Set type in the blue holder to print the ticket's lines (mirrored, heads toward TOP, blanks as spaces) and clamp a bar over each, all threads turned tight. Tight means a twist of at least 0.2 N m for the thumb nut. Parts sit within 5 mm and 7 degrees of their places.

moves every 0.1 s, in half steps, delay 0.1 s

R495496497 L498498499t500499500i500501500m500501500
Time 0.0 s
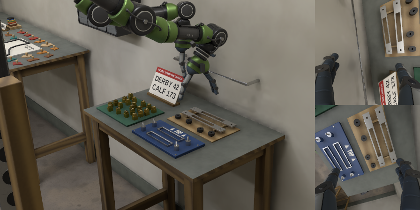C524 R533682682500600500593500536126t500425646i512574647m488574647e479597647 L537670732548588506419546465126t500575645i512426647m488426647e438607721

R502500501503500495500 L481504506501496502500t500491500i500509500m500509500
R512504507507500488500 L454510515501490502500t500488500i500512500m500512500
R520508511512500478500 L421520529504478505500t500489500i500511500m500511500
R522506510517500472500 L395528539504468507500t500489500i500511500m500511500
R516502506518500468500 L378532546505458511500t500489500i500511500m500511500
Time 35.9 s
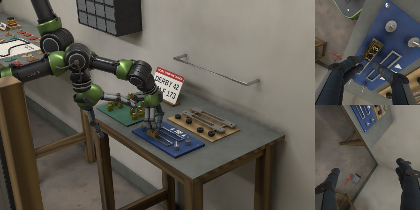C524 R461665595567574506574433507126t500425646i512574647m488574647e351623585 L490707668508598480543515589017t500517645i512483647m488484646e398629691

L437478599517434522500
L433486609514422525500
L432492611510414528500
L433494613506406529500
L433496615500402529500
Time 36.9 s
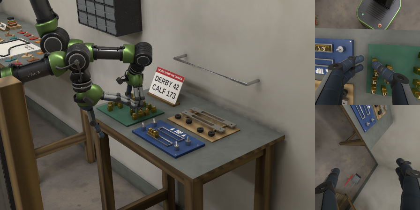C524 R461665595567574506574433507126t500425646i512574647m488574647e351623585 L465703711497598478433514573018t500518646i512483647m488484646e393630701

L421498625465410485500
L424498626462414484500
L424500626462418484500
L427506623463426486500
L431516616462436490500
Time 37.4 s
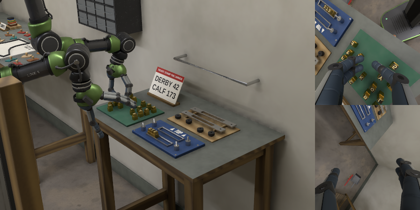C524 R461665595567574506574433507126t500425646i512574647m488574647e351623585 L452703733521590461408532523018t500518646i512483647m488484646e386631704

L444524595462450498500
L466530564462466507500
L483528536470482511500
L494518514480492510500
hold
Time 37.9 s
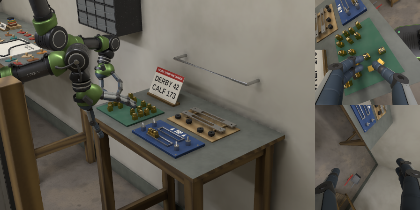C524 R461665596567574506574433507126t500425646i512574647m488574647e351623585 L443707750537578449407533483018t500518646i512483647m488484646e390629716

hold
hold
hold
hold
L500498500
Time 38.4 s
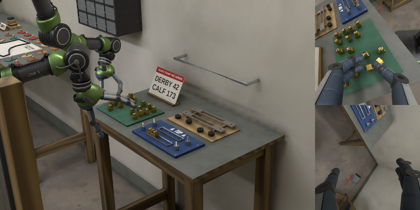C524 R461665595567574506574433507126t500425646i512574647m488574647e351623585 L443708750536576446407530481018t500518646i512483647m488484646e392628719

hold
L502498499
L501498498
hold
hold
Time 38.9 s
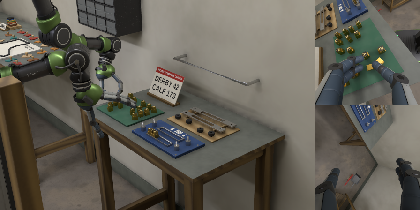C524 R461665595567574506574433507126t500425646i512574647m488574647e351623585 L444708750536577446407530481018t500518646i512483647m488484646e392628719

hold
L498508501500498500500
L498518501
L498526501
L498528501t500495500i500505500m500504501
L498522501t500494500
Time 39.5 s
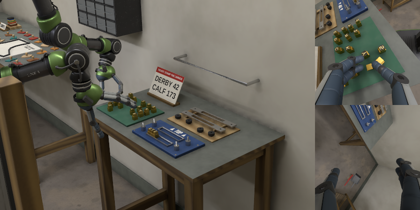C524 R461665595567574506574433507126t500425646i512574647m488574647e351623585 L444711750536576447407530480017t500518646i512483647m488484646e393627721

L498516501t500494500i500505500m500505500
Lt500497499i500502499m500502499
Lt500495498i500503499m500504498
Lt500496498
Lt500496498i500503499m500506498
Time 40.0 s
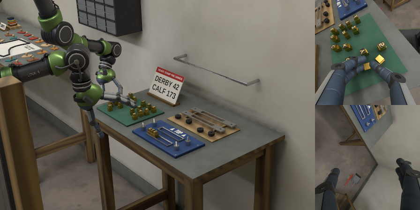C524 R461665595567574506574433507126t500425646i512574647m488574647e351623585 L443714751536576447407530480007t500512645i512489646m488486647e394627722

hold
hold
hold
hold
L497500497t500496499m500507498
hold
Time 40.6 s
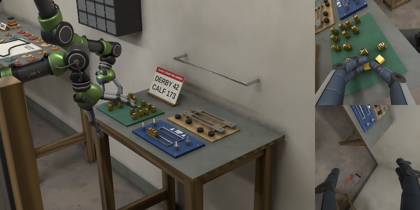C524 R461665595567574506574433507126t500425646i512574647m488574647e351623585 L443714751536577447407530480006t500512645i512491645m488486647e394627722

hold
Li500501500
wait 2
L498480499503498497500
L496458495507498494500m500508497
L497438488517498487500t500496498
L500430473526498482500
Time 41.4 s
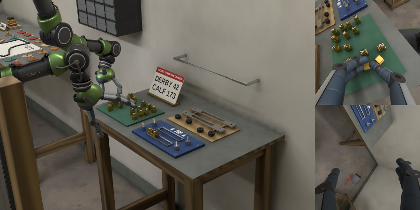C524 R461665596567574506574433507126t500425646i512574647m488574647e351623585 L443711751538577449407532480005t500512645i512492645m488486647e390629717

L516438441524496481500
L537454410515494485500
L553472389504494493500
L566486381496494499500
L570492380491494505500
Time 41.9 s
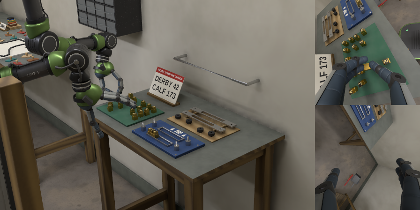C524 R461665595567574506574433507126t500425646i512574647m488574647e351623585 L448702739546579459411542482005t500512645i512492645m488487647e381631703

L571496380490494507500
L571498378491496511500
L571498378491498513500
L573498377492500515500
L573498377494500514500
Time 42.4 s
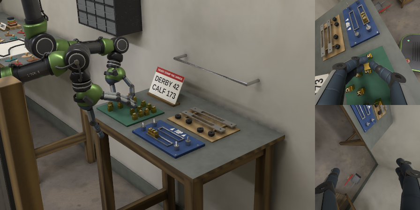C524 R461665595567574506574433507126t500425646i512574647m488574647e351623585 L462701716543579457410536477005t500512645i512492645m488487647e381631701

L572498375497500511500
L570498376500498506500
L570498374501498504500
L568500374502496501500
L567500372502496501500
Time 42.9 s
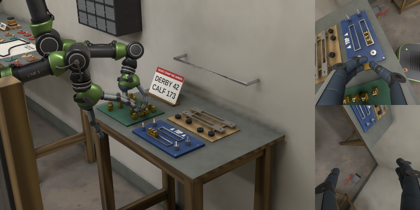C524 R461665595567574506574433507126t500425646i512574647m488574647e351623585 L476701692537582456407529476005t500512645i512492645m488487647e390631701

L568500374502496501500
L565504379502498501500
L560508389502498501500
L543516419
L525520449
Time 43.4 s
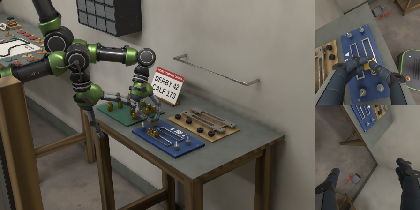C524 R461665595567574506574433507126t500425646i512574647m488574647e351623585 L490702666537583459408529475005t500512645i512492645m488487647e404628697

L510516476
hold
L499502498
hold
hold
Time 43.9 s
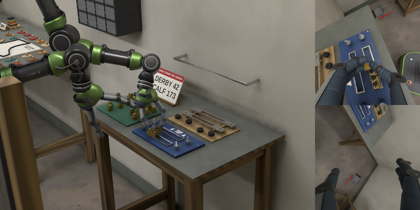C524 R461665595567574506574433507126t500425646i512574647m488574647e351623585 L493705662537583459408529474005t500512645i512492645m488487647e406627696

hold
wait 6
L496500501500498500500
L494504502500496500500
L494508502
L494510502
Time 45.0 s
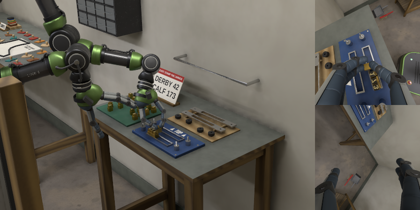C524 R461665595567574506574433507126t500425646i512574647m488574647e351623585 L493705662537583459408529474005t500512645i512492645m488487647e406627696

L496512501
L498512501
L498514501
L498514501
L498514501
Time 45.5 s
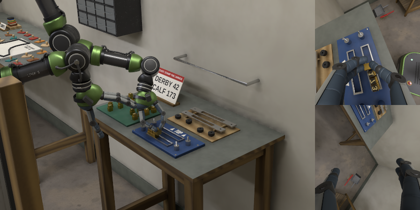C524 R461665595567574506574433507126t500425646i512574647m488574647e351623585 L492708662538583460408529473005t500512645i512492645m488487647e406627696

L498512501
L496514501t500496500m500509497
L495514504
L495514506
L495512506
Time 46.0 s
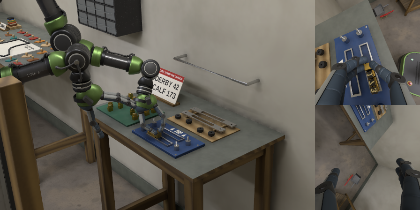C524 R461665595567574506574433507126t500425646i512574647m488574647e351623585 L492711662538583460408528473005t500512646i512492645m488487647e407626696

L495510504
L497508503t500496498m500505498
L499502502t500499499m500502499
L498498501t500501500i500499500m500499500
Lt500503500i500497500m500498500
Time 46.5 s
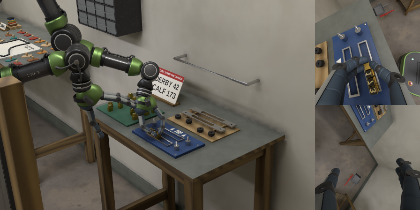C524 R461665595567574506574433507126t500425646i512574647m488574647e351623585 L492713663538583460408529473006t500512646i512492645m488487647e408626696

Lt500504500i500496500m500497500
Lt500505500i500495500m500496500
Li500494501
Li500495501m500499500
Li500496501
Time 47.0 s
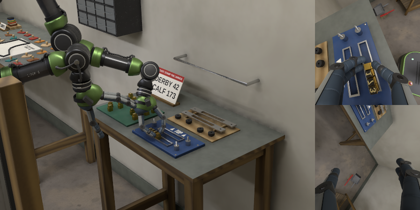C524 R461665595567574506574433507126t500425646i512574647m488574647e351623585 L491713663538583460408529473016t500518646i512487645m488483647e408626696

L498496501
L498478501500502500500t500499499
L499460502502508501500
L495448510506526507500
L490448522512550511500
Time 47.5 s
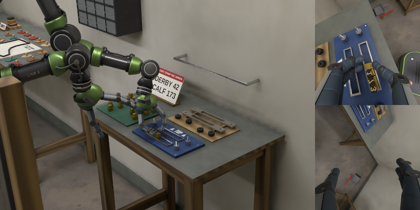C524 R461665595567574506574433507126t500425646i512574647m488574647e351623585 L491709663537584459407528475018t500518645i512484646m488483647e407627696

L481458543515576516500
L475470557519596515500
L467482568523608506500
L463488567523612500500
L467494559517606510500
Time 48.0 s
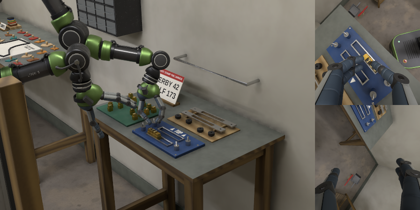C524 R461665595567574506574433507126t500425646i512574647m488574647e351623585 L488703670510590457405522523017t500518645i512484646m488483647e416623696

L475496551515594529500
L478494548514592540500
L475490549513600538500
L472492554509610531500
L470498556503618524500
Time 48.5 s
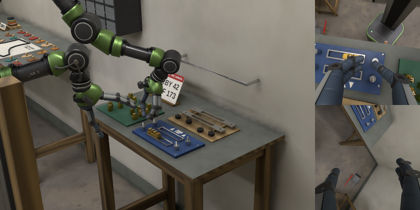C524 R461665595567574506574433507126t500425646i512574647m488574647e351623585 L482702681471591471439506579017t500518645i512484646m488483647e431614692

L472500560497622520500
L468502561495624518500
L466500564490624515500
L465500566487624514500
L464500571482622511500
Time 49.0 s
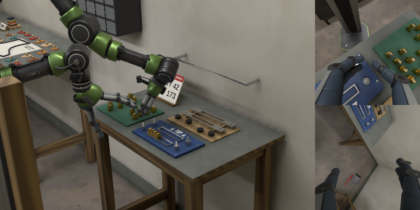C524 R461665595567574506574433507126t500425646i512574647m488574647e351623585 L476702693448585505515504599017t500518645i512484646m488483647e425618689

L463502573479622512500
L461508574476618511500
L463516573476610509500
L471524558479588506500
L481530537484564503500
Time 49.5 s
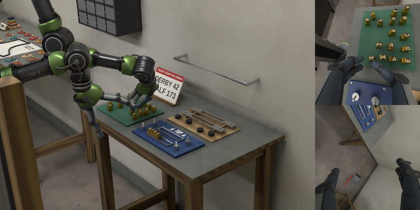C524 R461665595567574506574433507126t500425646i512574647m488574647e351623585 L469704708457584532581521556017t500518645i512484646m488483647e397629695

L492526517490538501500
hold
hold
L498502501
L496500501500502500500
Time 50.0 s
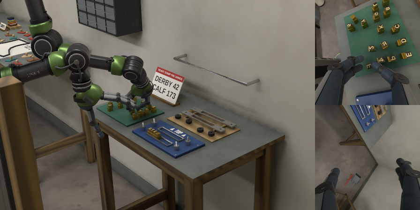C524 R461665595567574506574433507126t500425646i512574647m488574647e351623585 L468708713465586537592525529017t500518645i512484646m488483647e388631697

hold
hold
hold
hold
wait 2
L499508498500498500500
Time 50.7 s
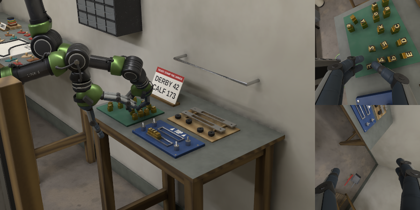C524 R461665595567574506574433507126t500425646i512574647m488574647e351623585 L467708713466586537593525528017t500518645i512484646m488483647e388631697

L501518496500496500500
L501526496
L501528496499496498500t500496500i500503500m500505499
L499524498i500504500m500506499
Lt500496500i500504500
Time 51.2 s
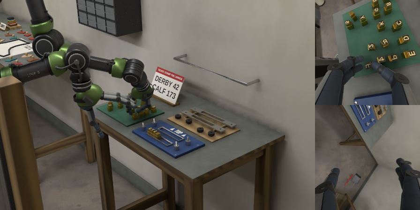C524 R461665595567574506574433507126t500425646i512574647m488574647e351623585 L468712712465586536592525530016t500517645i512484646m488483647e390631697

L498508501t500495500i500504500m500505500
Lt500499500i500501500m500501500
Lt500496498i500502499m500503498
Lt500496498i500502499m500505498
Lt500494498i500503499m500506498
Li500503499
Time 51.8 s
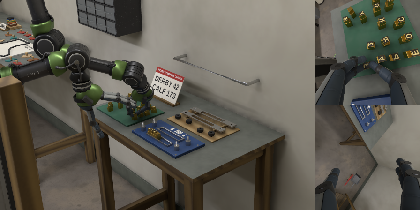C524 R461665595567574506574433507126t500425646i512574647m488574647e351623585 L468714712465587536592525530007t500513645i512489646m488487646e391631697

L498494501m500507498
L498472501t500496499
L498448501500498500500
L499430498504482499500
L500428492508462498500
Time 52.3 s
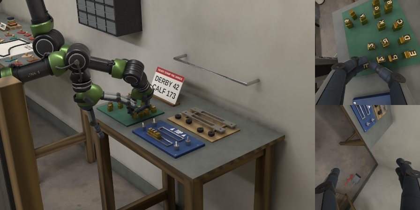C524 R461665595567574506574433507126t500425646i512574647m488574647e351623585 L468711712465587536592524530006t500512645i512492645m488487647e390631697

L510438470515434494500
L524452445519410493500
L535466427522392490500
L541478419521382488500
L541488419521378486500
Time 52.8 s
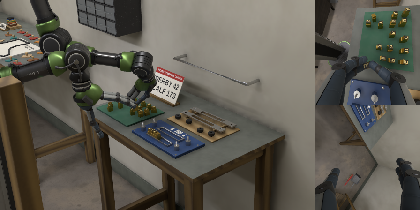C524 R461665595567574506574433507126t500425646i512574647m488574647e351623585 L470700705455586525571517568006t500512645i512492645m488487647e400629694

L538492422518376484500
L535494425516376483500
L532496430513376480500
L527496436501384466500
L519498443492394452500
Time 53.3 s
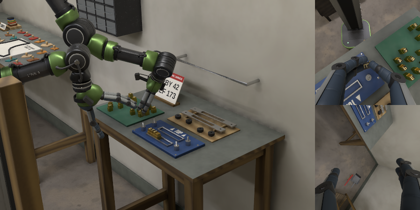C524 R461665595567574506574433507126t500425646i512574647m488574647e351623585 L478699688457590493489503599006t500512645i512492645m488487647e424618690

L513498444485396446500
L513498444481392449500
L521496442481384464500
L530496437482380482500
L545498431485378506500
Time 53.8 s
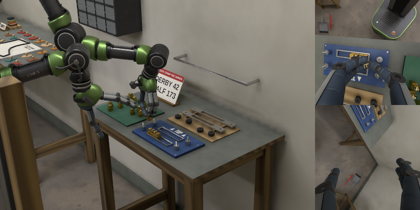C524 R461665595567574506574433507126t500425646i512574647m488574647e351623585 L483699677499595470434522572006t500512645i512492645m488487647e411625693

L554502426488382522500
L551508425485388521500
L542518430486398508500
L525526449489420499500
L510530470492444494500
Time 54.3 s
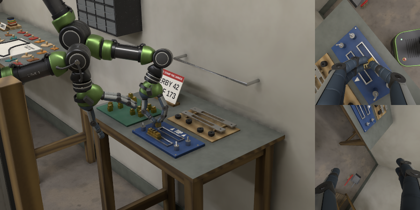C524 R461665595567574506574433507126t500425646i512574647m488574647e351623585 L494701661521593469402520496006t500512645i512492645m488487647e416623692

L503522489494468495500
L501514498497484497500
L500506500
hold
hold
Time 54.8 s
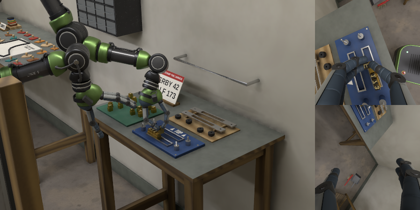C524 R461665595567574506574433507126t500425646i512574647m488574647e351623585 L495705659528592472405522477006t500512645i512492645m488487647e415623692

hold
hold
hold
hold
L499498502
